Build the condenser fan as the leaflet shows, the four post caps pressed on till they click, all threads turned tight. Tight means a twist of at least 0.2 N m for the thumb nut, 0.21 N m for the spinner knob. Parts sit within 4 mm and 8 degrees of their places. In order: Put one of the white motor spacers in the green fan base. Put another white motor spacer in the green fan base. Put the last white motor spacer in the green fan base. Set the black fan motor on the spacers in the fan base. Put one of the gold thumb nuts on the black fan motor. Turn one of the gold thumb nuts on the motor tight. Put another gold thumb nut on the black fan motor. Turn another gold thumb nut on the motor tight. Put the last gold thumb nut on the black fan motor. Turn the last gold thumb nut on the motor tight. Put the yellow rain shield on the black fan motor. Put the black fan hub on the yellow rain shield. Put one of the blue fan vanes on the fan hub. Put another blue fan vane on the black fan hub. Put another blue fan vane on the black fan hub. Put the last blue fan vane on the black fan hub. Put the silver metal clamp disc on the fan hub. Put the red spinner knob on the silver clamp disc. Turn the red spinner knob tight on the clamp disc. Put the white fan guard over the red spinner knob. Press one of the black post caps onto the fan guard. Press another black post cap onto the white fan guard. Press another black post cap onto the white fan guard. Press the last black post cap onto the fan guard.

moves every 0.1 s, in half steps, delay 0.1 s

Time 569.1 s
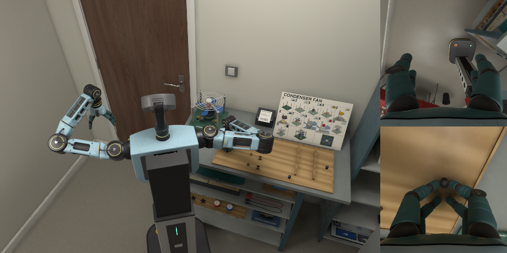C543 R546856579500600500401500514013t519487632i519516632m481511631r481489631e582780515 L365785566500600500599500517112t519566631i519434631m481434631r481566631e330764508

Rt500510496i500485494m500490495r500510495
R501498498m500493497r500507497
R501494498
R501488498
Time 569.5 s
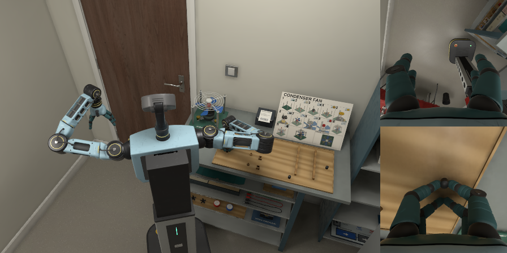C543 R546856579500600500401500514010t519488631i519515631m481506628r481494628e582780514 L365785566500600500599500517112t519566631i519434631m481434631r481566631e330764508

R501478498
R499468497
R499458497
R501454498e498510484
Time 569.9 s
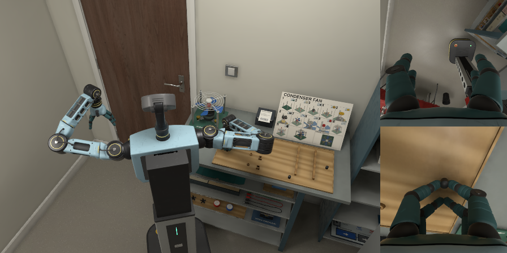C543 R546853579500600500401500514010t519488631i519515631m481506628r481494628e582780513 L365785566500600500599500517112t519566631i519434631m481434631r481566631e330764508

R501456498e497506490
R501464498e499504493
R501478498e500502496
hold
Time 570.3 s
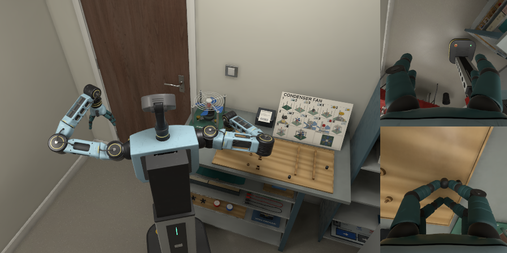C543 R546846579500600500401500514010t519488631i519515631m481506628r481494628e581781511 L365785566500600500599500517112t519566631i519434631m481434631r481566631e330764508

hold
hold
hold
R503488514500492500500
R508478533500482500500
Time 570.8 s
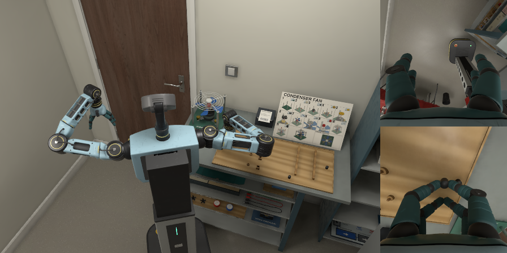C543 R546845579500600500401500514010t519488631i519515631m481506628r481494628e581781512 L365785566500600500599500517112t519566631i519434631m481434631r481566631e330764508

R513462557500464500500
R519452575502448501500
R522446584502436501500
R523444587503428499500
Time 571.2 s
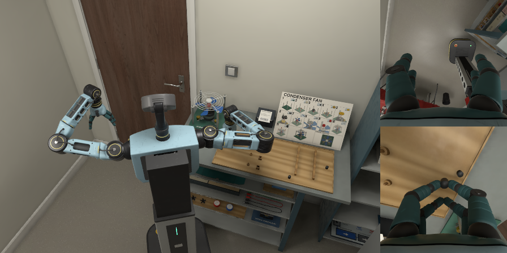C543 R549839588500600500400500493010t519488631i519515631m481506628r481494628e583779521 L365785566500600500599500517112t519566631i519434631m481434631r481566631e330764508

R522444584503422499500
R519446581503420499500
R520448579503418499500
R518448578503418499500
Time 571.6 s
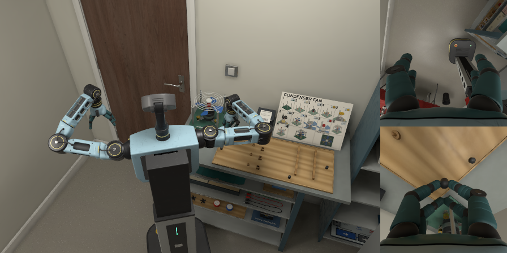C543 R552830603500600501413500451010t519488631i519515631m481506628r481494628e582777533 L365785566500600500599500517112t519566631i519434631m481434631r481566631e330764508

R520448577503416499500
R518450577502416501500
R520450577502416501500
R520448579502418501500
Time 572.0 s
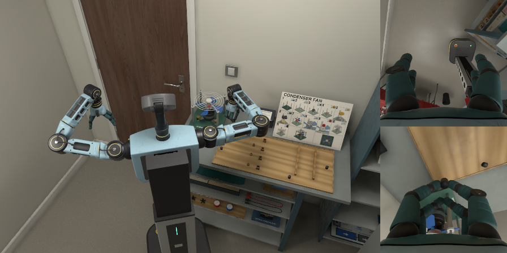C543 R556822616499600501445500416010t519488631i519515631m481506628r481494628e580774544 L365785566500600500599500517112t519566631i519434631m481434631r481566631e330764508

R521446580504420500500e469472570
R520444584504422500500
R522442584503426499500
R523442587503432499500
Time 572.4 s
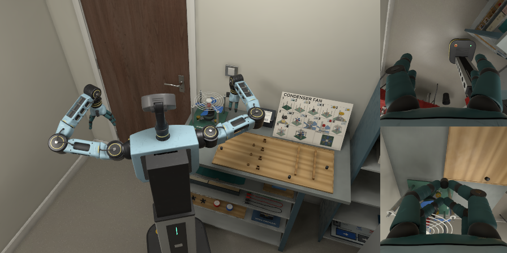C543 R559813630497600500488500401010t519488631i519515631m481506628r481494628e574769557 L365785566500600500599500517112t519566631i519434631m481434631r481566631e330764508

R518450577503446499500
R514460560503460499500
R509474536503476499500
hold
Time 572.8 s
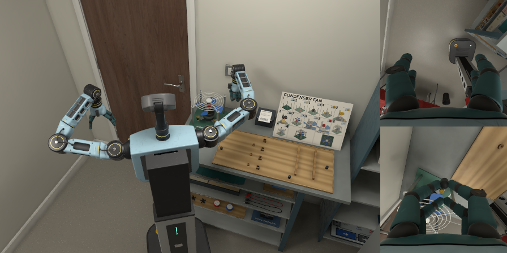C543 R562806642496600500518500402010t519488631i519515631m481506628r481494628e566765567 L365785566500600500599500517112t519566631i519434631m481434631r481566631e330764508

hold
hold
hold
hold
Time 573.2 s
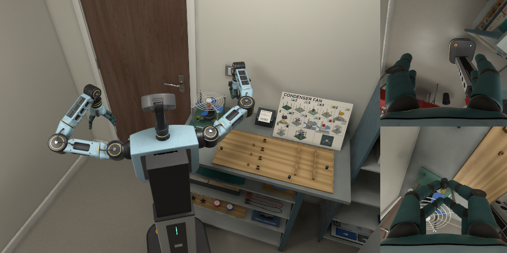C543 R562804643497600500522501402010t519488631i519515631m481506628r481494628e565764568 L365784566500600500599500517112t519566631i519434631m481434631r481566631e330764508

B503503500
B512512500
B523523500
B531532500
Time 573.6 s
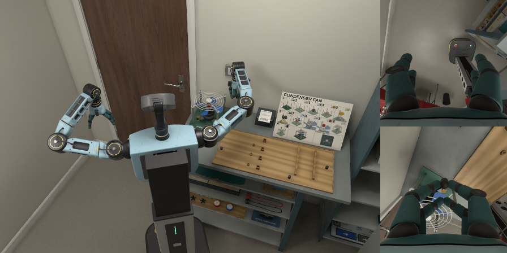C543 R558805646496600501521502402010t519488631i519515631m481506628r481494628e560764572 L362784569499600500599501517112t519566631i519434631m481434631r481566631e324764512

B533535500
B531532500
B523524500
B511512500
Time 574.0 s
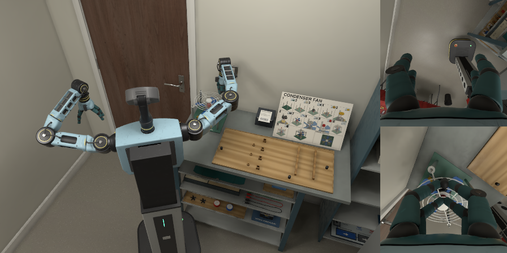C543 R540804659498600500521500402010t519488631i519515631m481506628r481494628e545764582 L343786582501600499599499517112t519566631i519434631m481434631r481566631e309764522

hold
hold
hold
hold
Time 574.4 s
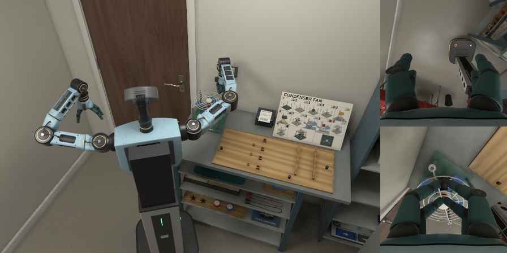C543 R542804657497600501521502402010t519488631i519515631m481506628r481494628e544764582 L345784580500600500599500517112t519566631i519434631m481434631r481566631e309764522

hold
hold
hold
hold
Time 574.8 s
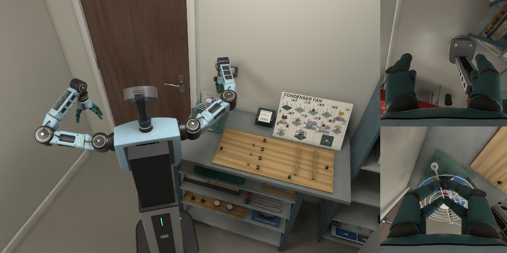C543 R540805658497600500521501402010t519488631i519515631m481506628r481494628e544764582 L344785581500600500599500517112t519566631i519434631m481434631r481566631e309764522

hold
hold
Rt500508497i500485494
hold
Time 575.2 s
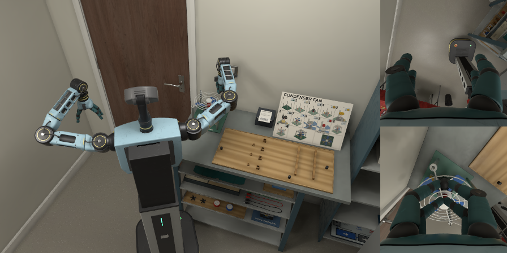C543 R541805658497600500521501402010t519488631i519515631m481506628r481494628e544764582 L344785581500600500599500517112t519566631i519434631m481434631r481566631e309764522

R501498498
R505506509
R510514523
R511520537
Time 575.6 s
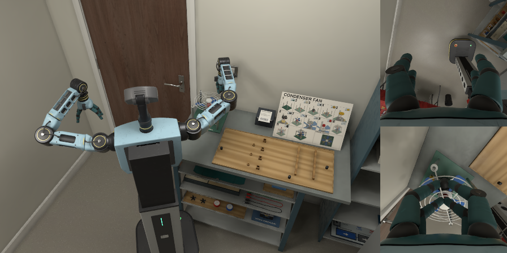C543 R542806659497600500521501402010t519488631i519514631m481506628r481494628e543765584 L344784580500600500599500517112t519566631i519434631m481434631r481566631e309764522

R512522539501500498500
R508516529
hold
hold
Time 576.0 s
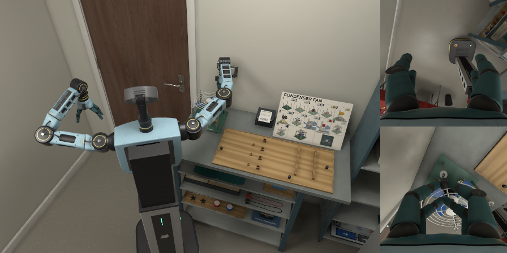C543 R543809665497600500521501402010t519488631i519514631m481506628r481494628e537765589 L344785581500600500599500517112t519566631i519434631m481434631r481566631e309764522

R501498498
hold
hold
hold
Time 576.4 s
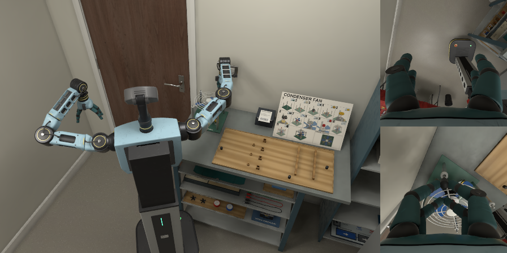C543 R543809665497600500521501402010t519488631i519514631m481506628r481494628e537765589 L344784581500600500599500517112t519566631i519434631m481434631r481566631e309764522

hold
hold
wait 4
R501506498502500501500
R503514499501500503500
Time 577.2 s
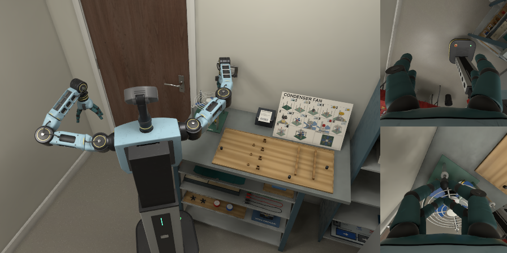C543 R543809665498600501521501402010t519488631i519514631m481506628r481494628e537765589 L344785581500600500599500517112t519566631i519434631m481434631r481566631e309764522

R503518497
R503518497
R502516496
R499514497
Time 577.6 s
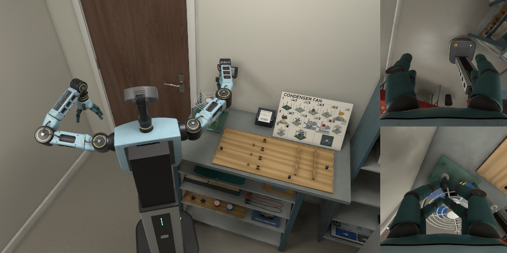C543 R544812666496600501521502402010t519488631i519514631m481506628r481494628e538766589 L344785581500600500599500517112t519566631i519434631m481434631r481566631e309764522

R499512497
R499510497
R499508497
hold
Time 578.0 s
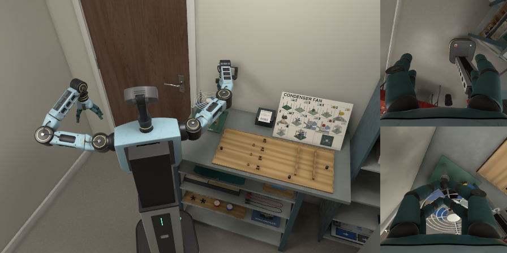C543 R544814665496600501521502402010t519488631i519514631m481506628r481494628e538767589 L344785581500600500599500517112t519566631i519434631m481434631r481566631e309764522

hold
hold
R501502498t500509496i500482491m500492496r500508496
R501506498t500515493i500474486m500484491r500516491
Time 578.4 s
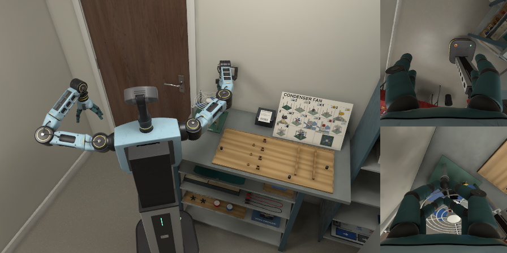C543 R544814665496600501521502402010t519488631i519514631m481506628r481494628e538767589 L344785581500600500599500517112t519566631i519434631m481434631r481566631e309764522

R499514497t500517492i500471483m500481489r500519489
R499518497t500518491i500470483m500480488r500520488
R501520498
R501518498t500518491
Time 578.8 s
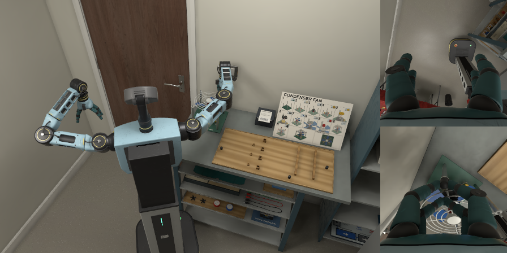C543 R543816665497600501521502402008t519489631i519513630m481505628r481495628e538768589 L344784581500600500599500517112t519566631i519434631m481434631r481566631e309764522

R503518499t500519491i500470482m500480487r500521487
Ri500469481m500478486r500522486
Rt500521490i500468480m500477485r500523485
hold
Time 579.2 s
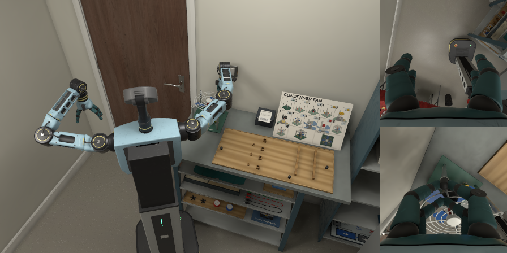C543 R543816665497600502521502402008t519489630i519513630m481505628r481495628e538768589 L343785580500600500599500517112t519566631i519434631m481434631r481566631e309764522

Ri500467480
hold
R502510501
R502502501
R502496501
R502494501
R501492498501500503500
hold
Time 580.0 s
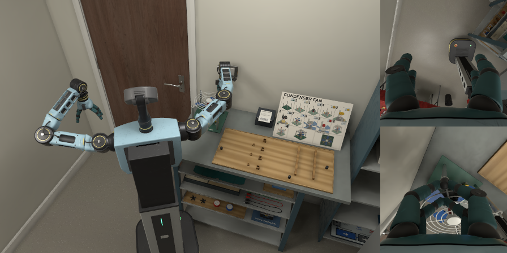C543 R544816665497600501521501402008t519489630i519514630m481505628r481495628e538768589 L344785581500600500599500517112t519566631i519434631m481434631r481566631e309764522

R501494498
Rt500519491i500468481m500479487r500522487
hold
Rt500518491i500469481m500480487r500521487
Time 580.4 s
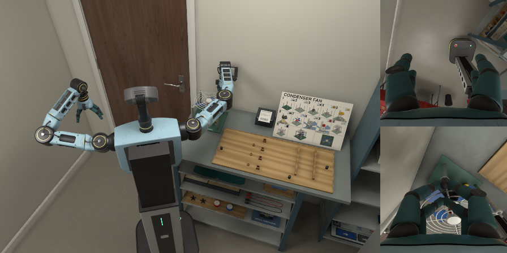C543 R544816665496600501521502402009t519489631i519514631m481505628r481495628e539768588 L344784581500600500599500517112t519566631i519434631m481434631r481566631e309764522

Rt500514494i500476488m500484491r500516491
Rt500505498i500491497m500494497r500505497
Rt500499500i500501500m500501500r500499500
Rt500497500i500503500m500503500r500497500
Rt500495500i500504500m500505500r500496500
Rt500492499i500507499m500509501r500491501
Rt500494500i500507500m500510502r500490502
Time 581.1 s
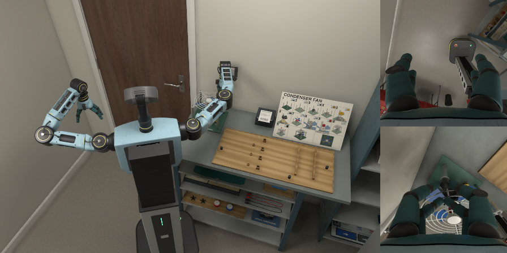C543 R544815666496600501521502402017t518485631i519518631m481509628r481491628e539768589 L344784581500600500599500517112t519566631i519434631m481434631r481566631e309764522

Ri500502500m500509502r500491502
R500496496i500499501m500506502r500494502
R503480493i500497500
R507464483t500499500i500499500m500503501r500497501
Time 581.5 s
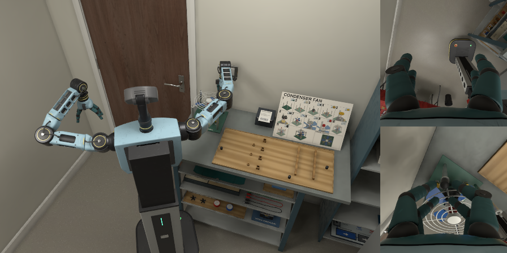C543 R544815665496600501521502402025t518480631i519521631m481518630r481482631e539767588 L344785581500600500599500517112t519566631i519434631m481434631r481566631e309764522

R521458459500504500500
R536466433500508500500r500498500
R555490403498514499500
R567512383498518499500
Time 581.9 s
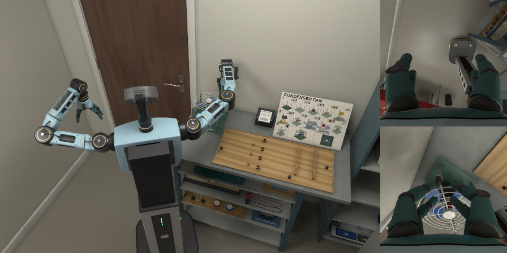C543 R548809659496600502519503402026t518479631i519521631m481520631r481480631e547767580 L344785581500600500599500517112t519566631i519434631m481434631r481566631e309764522

R575530369498520499500
R577536365498524499500
R576538362497526501500
R575538364497528501500
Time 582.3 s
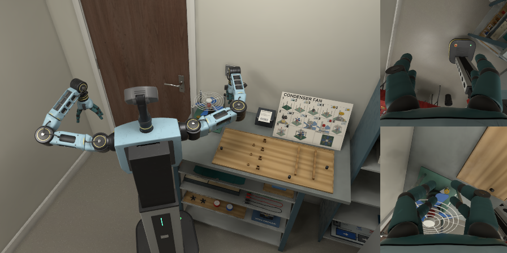C543 R560814639498600502507503400026t518479631i519521631m481520631r481479631e558773559 L344784581500600500599500517112t519566631i519434631m481434631r481566631e309764522

R575538364497530501500e522540377
R577538365498532499500
R574538366498532499500
R574540366498534499500
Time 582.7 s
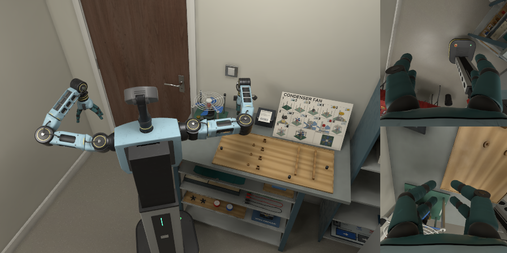C543 R572820617498600503490502401026t518479631i519521631m481520631r481479631e561779538 L344784581500600500599500517112t519566631i519434631m481434631r481566631e309764522

R574538366498534499500e487532393
R574538366498534499500e482530402
R573538368498534499500e477526408
R573538368496534498500e475520418
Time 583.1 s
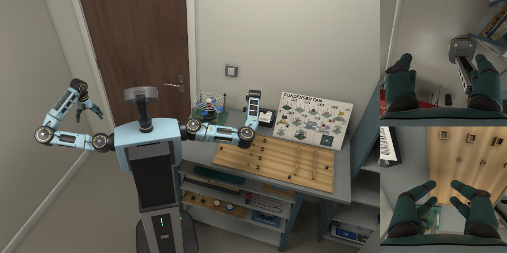C543 R585826595499600503471502404026t518479631i519521631m481520631r481479631e559784521 L344784581500600500599500517112t519566631i519434631m481434631r481566631e309764522

R573538368496534498500e471518423
R573536368498534499500e472514432
R575538369498534499500e472512441
R575538369498532499500e475508451
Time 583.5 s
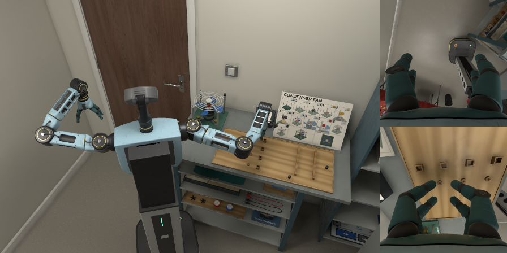C543 R597833574499600502453502412026t518479631i519521631m481520631r481479631e554787509 L344784581500600500599500517112t519566631i519434631m481434631r481566631e309764522

R576538367496530498500e476506458
R576538367496530498500e481504468
R576538367499528497500e488504478
R576536367499526497500e492506488
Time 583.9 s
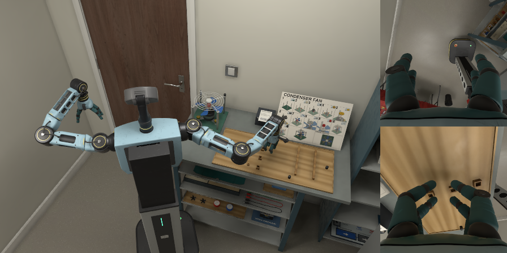C543 R610839552499600501438500421026t518479631i519521631m481520631r481479631e551788503 L344784581500600500599500517112t519566631i519434631m481434631r481566631e309764522

R573536368499522497500
R570534375497520497500
R558530394497516497500
R546522419497512497500
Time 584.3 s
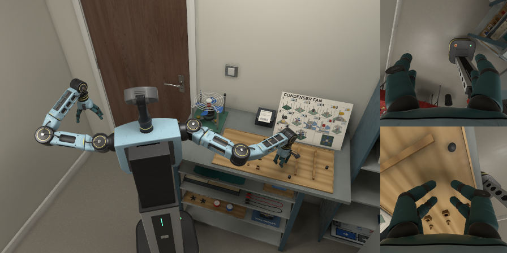C543 R622846531499600501428500430026t518479631i519521631m481520631r481479631e551788504 L344784580500600500599500517112t519566631i519434631m481434631r481566631e309764522

R528512453
R514504477
hold
hold
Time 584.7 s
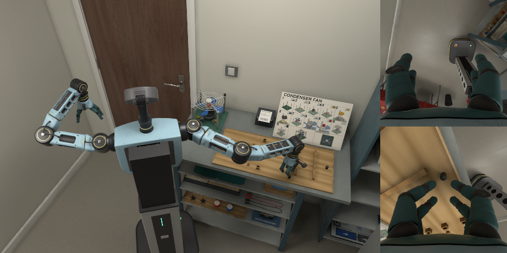C543 R627848523500600500426500433026t518479631i519521631m481520631r481479631e552787506 L344784580500600500599500517112t519566631i519434631m481434631r481566631e309764522

hold
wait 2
R499500502
R498500504
hold
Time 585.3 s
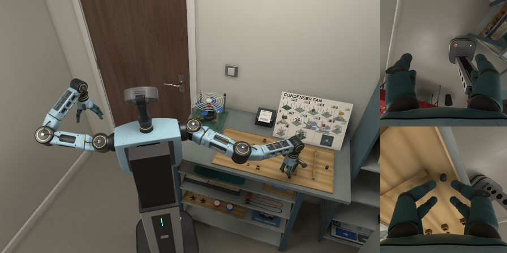C543 R627848523501600500426501433026t518479631i519521631m481520631r481479631e552788506 L344784580500600500599500517112t519566631i519434631m481434631r481566631e309764522

hold
hold
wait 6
R498510499
R499524497
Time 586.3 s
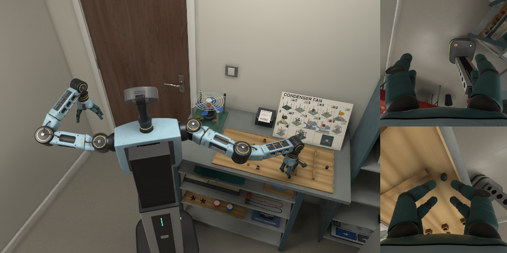C543 R627848523501600500426501433026t518479631i519521631m481520631r481479631e552788506 L344784580500600500599500517112t519566631i519434631m481434631r481566631e309764522

R499536497
R498540499499500502500
R498534499
R498526499
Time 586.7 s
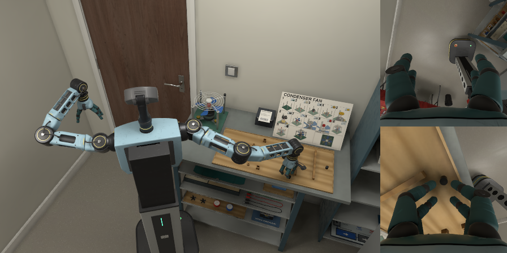C543 R627855523500600500426500433026t518479631i519521631m481520631r481479631e553790508 L344784580500600500599500517112t519566631i519434631m481434631r481566631e309764522

hold
R498506499
hold
Rt500505500i500495500m500495500r500505500
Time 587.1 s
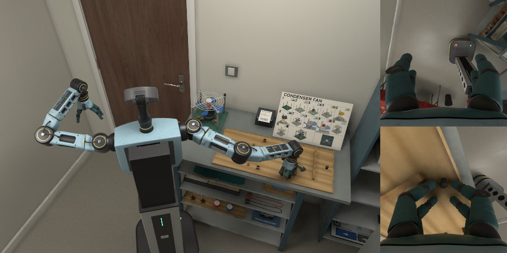C543 R627856523500600500426500433026t518479631i519521631m481520631r481479631e553791508 L344784580500600500599500517112t519566631i519434631m481434631r481566631e309764522

hold
Ri500495500r500505500
Rt500505500i500495500m500495500r500505500
Rt500505500i500495500m500495500r500505500
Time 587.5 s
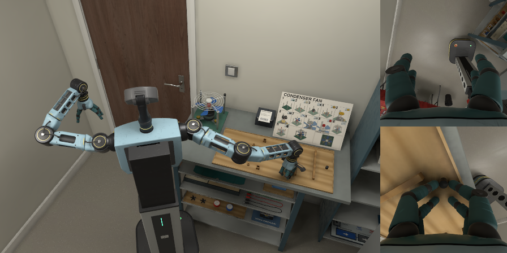C543 R627857523500600500426500433015t518484631i519516631m481516631r481484631e553791508 L344784580500600500599500517112t519566631i519434631m481434631r481566631e309764522

Ri500495500m500495500r500505500
Rt500501500i500499500m500498500r500503500
Rt500503498i500494497m500496498r500504498
Rt500506497i500489495m500492496r500508496
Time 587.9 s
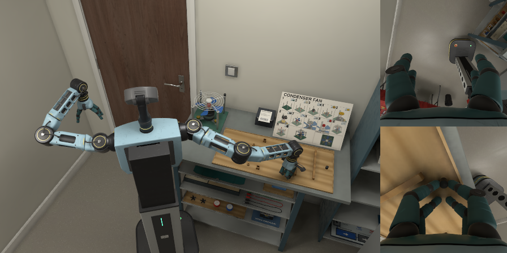C543 R627856523500600500426500433013t518486631i519515632m481511631r481489631e553791508 L344784580500600500599500517112t519566631i519434631m481434631r481566631e309764522

Rt500509496i500485494m500489495r500511495
Ri500487495
R498494499i500487495
R498488499
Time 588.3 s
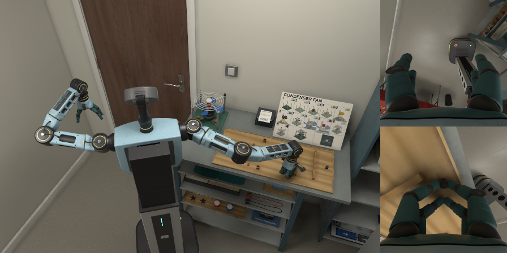C543 R627856523500600500426500433010t518487630i519513631m481506628r481494628e553791508 L344784580500600500599500517112t519566631i519434631m481434631r481566631e309764522

R498478499
R498468499
R498458499e499492493
R498452499e500490494
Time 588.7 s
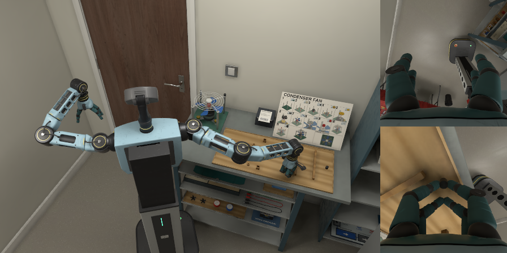C543 R627852523500600500426500433010t518487630i519513631m481506628r481494628e552789507 L344784580500600500599500517112t519566631i519434631m481434631r481566631e309764522

R500456500e500488496
R500464500
R498478499
R498488499
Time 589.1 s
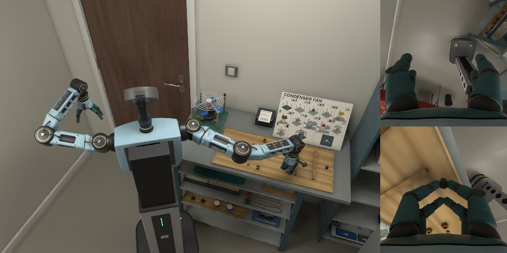C543 R627846523500600500426500433010t518487630i519513631m481506628r481494628e552787506 L344784580500600500599500517112t519566631i519434631m481434631r481566631e309764522

hold
hold
hold
R489494517500494500500
R478488538500486500500
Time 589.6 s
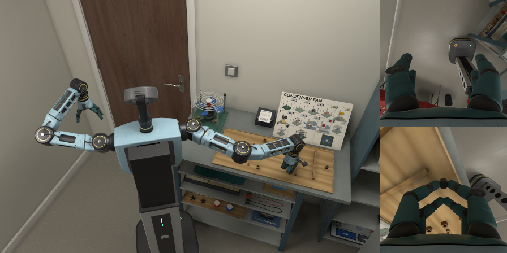C543 R627845524500600500426500432010t518487630i519513631m481506628r481494628e552787506 L344784580500600500599500517112t519566631i519434631m481434631r481566631e309764522

R460478566502472501500
R447472588502460501500
R439468602502448501500e493496486
R436466608502440501500e501498498
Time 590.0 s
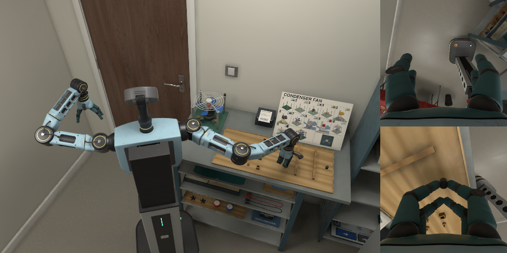C543 R619841536500600500441500419010t518487630i519513631m481506628r481494628e551786503 L344784580500600500599500517112t519566631i519434631m481434631r481566631e309764522

R437466606501436503500e504498506
R438466604501432503500e509498515
R441468603501430503500
R441468601501428503500
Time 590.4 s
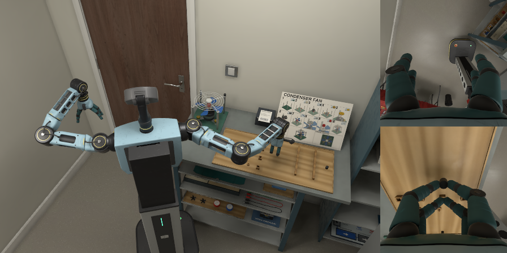C543 R609836554500600500474500403010t518487630i519513631m481506628r481494628e552785504 L344784581500600500599500517112t519566631i519434631m481434631r481566631e309764522

R442468600501426503500
R444470596499424502500e520490536
R444470594499424502500e520492541
R445470592501424503500e520492545
